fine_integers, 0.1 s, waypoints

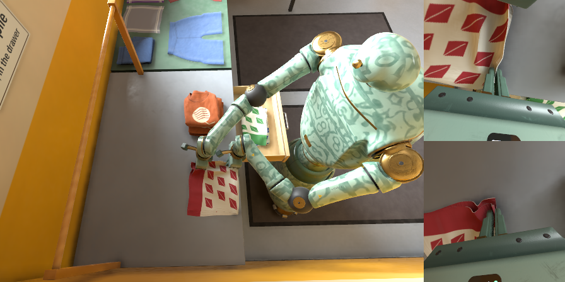R 644 -60 818, 22 -4 -97, -31 -95 -3, 5. L 507 -26 816, 25 -3 -97, -30 -95 -5, 4. Base. Camera 674 317 1896, -10 -40 -91, -96 27 -1
64419,-6011,81822,30800,-4882,3517,526,50650,-2650,81569,-30726,4730,-3923,399,0,0,0

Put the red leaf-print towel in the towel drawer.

64473,-5818,82022,30651,-4828,3411,0,50688,-2492,81165,-30813,4744,-3920,0,3,-2,-3
